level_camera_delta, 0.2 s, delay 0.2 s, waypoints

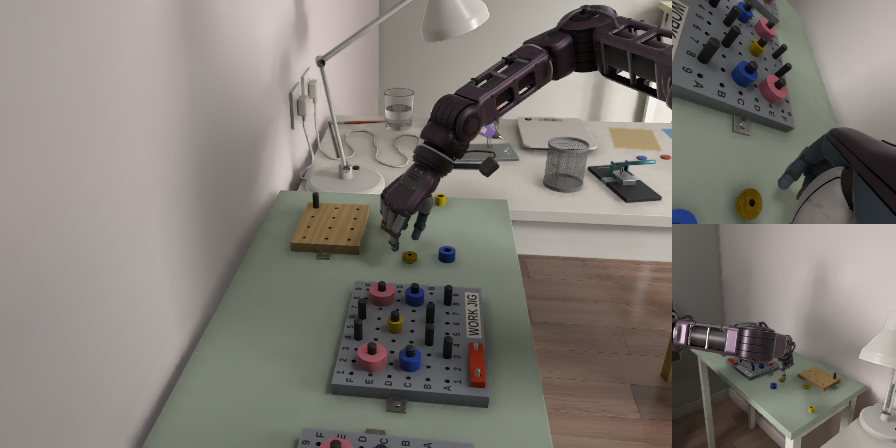R 97 499 890, -9 99 12, -74 1 -67, 21, tips 12 16 104, 13 62 105, 5 37 62, -8 33 55, -17 33 50. Base. Camera 538, -1 47 88, 100 3 0

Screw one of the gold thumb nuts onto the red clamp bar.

R501496499488498490499t500500500i500500500m500500500r500500499l500500500 B500501500
